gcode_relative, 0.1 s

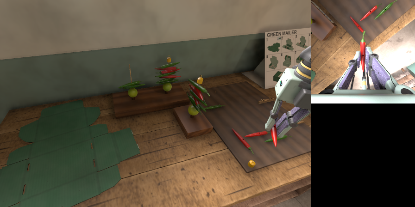R 550 -260 1054, 1 -1 -100, -29 -96 1, 12. Base. Camera 240 12 1358, 75 11 -65, 15 -99 0

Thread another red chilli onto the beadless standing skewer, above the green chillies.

G91 G1 X0.0 Y19.7 Z11.8 A0.1 B0.0 C7.0 S9.0
